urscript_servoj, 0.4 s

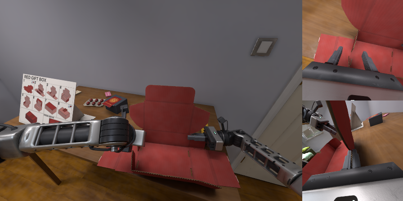R joints 29 44 -38 66 -38 73 -93, 482 -201 65, 16 98 -10, 97 -18 -18, 2. L joints 72 32 -85 123 -139 88 79, 434 51 117, 55 -11 -83, -19 -98 0, 60. Torso joints 379. Base. Head -2 32. Camera 129 -3 494, 85 -3 -53, -4 -100 0
servoj([0.5089, 0.7725, -0.6568, 1.1495, -0.6621, 1.2732, -1.6178]) # right
rq_move(249) # right
servoj([1.2533, 0.5524, -1.4815, 2.1497, -2.4254, 1.5296, 1.3707]) # left
rq_move(116) # left
set_torso([0.379])
set_base([0.000, 0.000, 0.0000])
set_head([-0.0388, 0.5624])

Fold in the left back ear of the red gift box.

servoj([0.5047, 0.7738, -0.6548, 1.1539, -0.6676, 1.2683, -1.6312]) # right
rq_move(255) # right
servoj([1.2041, 0.5544, -1.5472, 2.1485, -2.5534, 1.4876, 1.4112]) # left
set_base([0.000, 0.000, 0.0004])
